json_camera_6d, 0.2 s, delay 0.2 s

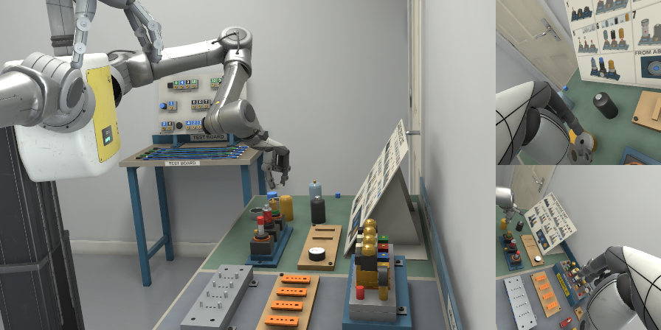R -214 -174 838, 8 97 24, 93 -16 33, 104, tips 9 -10 133, 25 112 135, 7 113 135, -11 113 131. L 84 49 1454, 8 97 24, -75 22 -62, 11, tips 15 -31 134, 17 -69 135, 7 -48 68, -11 -47 60. Base. Camera 535, -8 -97 -24
{"right": {"position": [-0.214, -0.174, 0.838], "rotation": [-0.359, -0.195, 0.913, 0.930, -0.156, 0.332], "gripper": 0.104, "thumb": [0.009, -0.010, 0.133], "index": [0.025, 0.112, 0.135], "middle": [0.007, 0.113, 0.135], "ring": [-0.011, 0.113, 0.131]}, "left": {"position": [0.084, 0.049, 1.454], "rotation": [0.657, 0.129, -0.742, -0.749, 0.221, -0.625], "gripper": 0.011, "thumb": [0.015, -0.031, 0.134], "index": [0.017, -0.069, 0.135], "middle": [0.007, -0.048, 0.068], "ring": [-0.011, -0.047, 0.060]}, "base": [0.000, 0.000, 0.000]}

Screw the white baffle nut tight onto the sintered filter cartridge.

{"right": {"position": [-0.214, -0.174, 0.838], "rotation": [-0.359, -0.195, 0.913, 0.930, -0.157, 0.332], "gripper": 0.104, "thumb": [0.009, -0.010, 0.133], "index": [0.025, 0.112, 0.135], "middle": [0.007, 0.113, 0.135], "ring": [-0.011, 0.113, 0.131]}, "left": {"position": [0.067, 0.064, 1.399], "rotation": [0.657, 0.129, -0.743, -0.750, 0.217, -0.625], "gripper": 0.000, "thumb": [0.016, -0.042, 0.131], "index": [0.018, -0.058, 0.132], "middle": [0.007, -0.048, 0.068], "ring": [-0.011, -0.046, 0.061]}, "base": [0.000, 0.000, 0.000]}
